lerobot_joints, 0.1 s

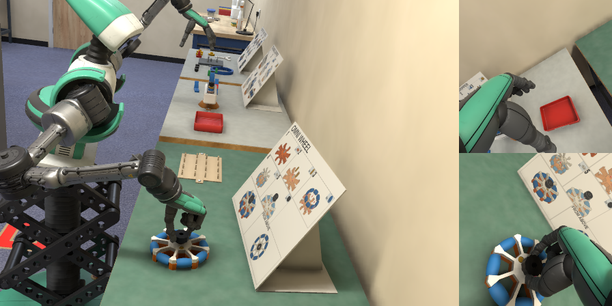R joints 132 129 -105 111 100 -79 -44, 310 -530 53, -1 -1 -100, 89 46 -1, 19, tips 12 22 124, 18 68 125, 6 45 63, -10 43 56, -22 42 51. L joints 121 75 -57 111 92 -106 35, 419 329 348, 0 0 -100, -100 0 0, 96, tips 15 12 123, 21 -106 124, 4 -106 125, -13 -107 122, -28 -104 102. Torso joints 191. Base. Camera 171 -1469 663, 22 90 -38, 97 -18 13
{"right_j1.pos": 131.9, "right_j2.pos": 128.6, "right_j3.pos": -104.6, "right_j4.pos": 110.9, "right_j5.pos": 100.3, "right_j6.pos": -79.1, "right_j7.pos": -43.5, "right_grip.pos": 20, "right_thumb_x.pos": 11.5, "right_thumb_y.pos": 22.1, "right_thumb_z.pos": 123.9, "right_index_x.pos": 18.1, "right_index_y.pos": 67.8, "right_index_z.pos": 125.5, "right_middle_x.pos": 6.3, "right_middle_y.pos": 44.7, "right_middle_z.pos": 62.7, "right_ring_x.pos": -10.0, "right_ring_y.pos": 43.0, "right_ring_z.pos": 55.7, "right_little_x.pos": -21.7, "right_little_y.pos": 41.6, "right_little_z.pos": 51.0, "left_j1.pos": 120.5, "left_j2.pos": 75.3, "left_j3.pos": -57.1, "left_j4.pos": 110.9, "left_j5.pos": 91.6, "left_j6.pos": -106.5, "left_j7.pos": 34.6, "left_grip.pos": 100, "left_thumb_x.pos": 15.1, "left_thumb_y.pos": 12.0, "left_thumb_z.pos": 123.1, "left_index_x.pos": 21.1, "left_index_y.pos": -105.7, "left_index_z.pos": 124.2, "left_middle_x.pos": 4.0, "left_middle_y.pos": -106.2, "left_middle_z.pos": 125.3, "left_ring_x.pos": -12.5, "left_ring_y.pos": -106.9, "left_ring_z.pos": 121.5, "left_little_x.pos": -28.1, "left_little_y.pos": -104.4, "left_little_z.pos": 102.2, "t1.pos": 191.2, "forward.pos": 0.0, "left.pos": 0.0, "turn_left.pos": 0.0}

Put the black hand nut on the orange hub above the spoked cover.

{"right_j1.pos": 129.3, "right_j2.pos": 133.9, "right_j3.pos": -104.1, "right_j4.pos": 120.2, "right_j5.pos": 86.2, "right_j6.pos": -70.8, "right_j7.pos": -16.2, "right_grip.pos": 5, "right_thumb_x.pos": 17.0, "right_thumb_y.pos": 50.3, "right_thumb_z.pos": 115.3, "right_index_x.pos": 19.6, "right_index_y.pos": 41.1, "right_index_z.pos": 116.1, "right_middle_x.pos": 6.3, "right_middle_y.pos": 44.8, "right_middle_z.pos": 62.7, "right_ring_x.pos": -10.1, "right_ring_y.pos": 43.3, "right_ring_z.pos": 55.5, "right_little_x.pos": -21.0, "right_little_y.pos": 40.7, "right_little_z.pos": 51.7, "left_j1.pos": 120.5, "left_j2.pos": 75.0, "left_j3.pos": -57.2, "left_j4.pos": 110.8, "left_j5.pos": 91.5, "left_j6.pos": -106.5, "left_j7.pos": 34.7, "left_grip.pos": 100, "left_thumb_x.pos": 15.1, "left_thumb_y.pos": 12.0, "left_thumb_z.pos": 123.1, "left_index_x.pos": 21.1, "left_index_y.pos": -105.7, "left_index_z.pos": 124.2, "left_middle_x.pos": 4.0, "left_middle_y.pos": -106.2, "left_middle_z.pos": 125.3, "left_ring_x.pos": -12.5, "left_ring_y.pos": -106.9, "left_ring_z.pos": 121.5, "left_little_x.pos": -28.1, "left_little_y.pos": -104.4, "left_little_z.pos": 102.2, "t1.pos": 191.5, "forward.pos": 0.0, "left.pos": 0.0, "turn_left.pos": 0.0}
